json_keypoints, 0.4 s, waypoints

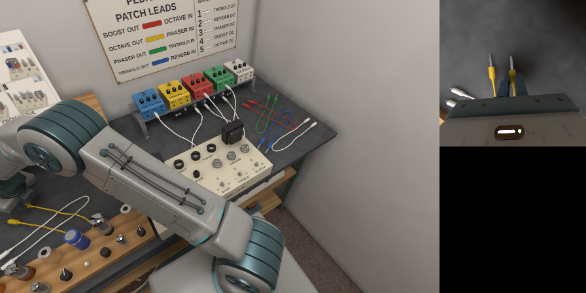R 556 493 30, 21 28 -94, 78 -62 -1, 13. Base. Head -30 50. Camera -10 112 665, 56 -32 -76, -50 -87 0
{"arm": {"points": [530.8, 460.2, 142.1, 543.6, 503.6, 29.8, 569.1, 483.3, 29.5]}, "base": [0.0, 0.0, 0.000], "head": [-0.522, 0.866]}

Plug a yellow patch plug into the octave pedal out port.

{"arm": {"points": [544.5, 314.9, 185.5, 566.9, 351.0, 72.8, 580.7, 336.4, 72.6]}, "base": [0.1, 0.0, 0.000]}
